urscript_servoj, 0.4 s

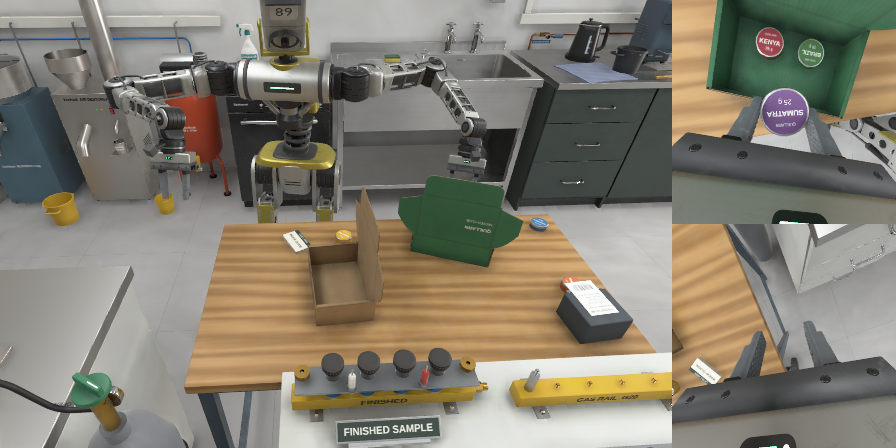R joints 86 64 -87 122 71 -80 59, 444 -247 234, 36 0 -93, 1 -100 0, 50. L joints 88 127 -107 104 100 -55 -40, 206 582 149, 35 -7 -93, -19 -98 0, 54. Torso joints 480. Base. Camera 1372 308 883, -79 -9 -61, -11 99 1
servoj([1.5081, 1.1136, -1.5153, 2.1214, 1.2363, -1.3904, 1.0279]) # right
rq_move(140) # right
servoj([1.5399, 2.2088, -1.8589, 1.8092, 1.7531, -0.9675, -0.6973]) # left
rq_move(129) # left
set_torso([0.480])
set_base([0.000, 0.000, 0.0000])

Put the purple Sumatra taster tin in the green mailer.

servoj([1.5080, 1.1145, -1.5151, 2.1224, 1.2363, -1.3902, 1.0279]) # right
servoj([1.5676, 2.0112, -2.0590, 1.7135, 1.7297, -0.7702, -0.6185]) # left
rq_move(140) # left
set_base([0.000, 0.000, -0.0005])
